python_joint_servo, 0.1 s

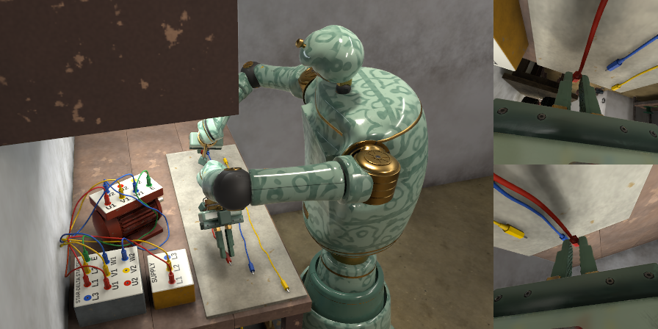R joints 77 61 -93 116 92 -134 17, 434 -415 69, 13 -64 -76, 99 5 13, 12. L joints 102 6 -120 96 139 -124 58, 400 129 79, -9 63 -77, -97 -24 -8, 12. Torso joints 298. Base. Camera 474 1096 1020, -11 -82 -56, -99 13 0
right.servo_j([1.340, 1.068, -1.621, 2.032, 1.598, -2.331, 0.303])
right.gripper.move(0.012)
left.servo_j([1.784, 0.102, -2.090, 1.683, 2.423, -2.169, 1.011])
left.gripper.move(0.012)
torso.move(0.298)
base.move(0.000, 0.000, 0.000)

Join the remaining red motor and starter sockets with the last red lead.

right.servo_j([1.447, 1.059, -1.614, 2.138, 1.826, -2.409, 0.546])
right.gripper.move(0.000)
left.servo_j([1.852, 0.230, -2.003, 1.784, 2.403, -2.150, 1.031])
left.gripper.move(0.000)
